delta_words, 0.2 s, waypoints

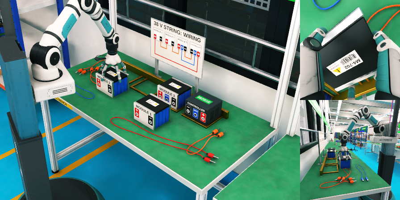R -225 1292 2284, -1 100 1, 70 0 72, 139, tips 0 -90 145, 80 -23 148, 34 63 150, -37 61 150, -92 -28 142. Base. Camera 1394, 0 54 84, 100 -1 0

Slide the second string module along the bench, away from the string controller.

R left 4 down 3 away 5 tipnear 1 tipright 1 close 15t500525506i476504504m492474501r510475501l537510509 B500500500
